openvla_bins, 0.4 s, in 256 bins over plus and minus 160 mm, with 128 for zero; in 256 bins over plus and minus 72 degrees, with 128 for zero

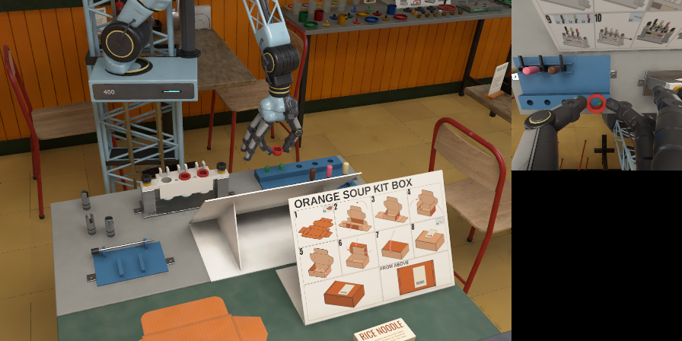R 66 -72 1630, -1 86 51, -96 13 -23, 31, tips 0 -29 175, 30 102 173, 0 25 177, -30 96 175. Base. Camera 1786, 3 -83 -55

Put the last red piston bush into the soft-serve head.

61 131 101 127 136 135 26 128 128 128 128 123 130 128 128 128 128 127 128 128 128 128
